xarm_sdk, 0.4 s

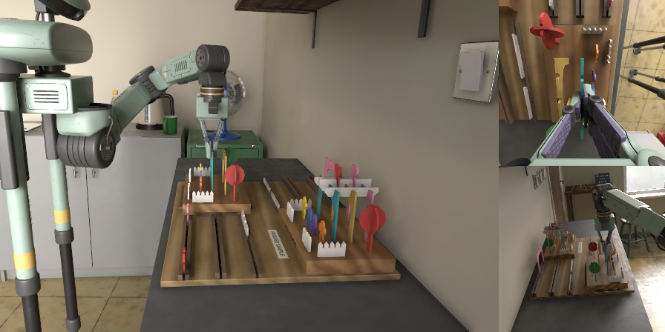R 547 15 145, 0 0 -100, -100 1 0, 3. Base. Camera 501 -1075 386, 13 96 -25, 99 -13 3
arm.set_servo_cartesian([546.8, 15.0, 145.2, -179.9, -0.3, -90.6])
arm.set_gripper_position(19)
base.move(0.0, 0.0, 0.0)

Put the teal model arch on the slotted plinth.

arm.set_servo_cartesian([547.6, 14.8, 130.1, -180.0, -0.3, -90.6])
arm.set_gripper_position(0)
base.move(-0.1, -0.2, 0.0)
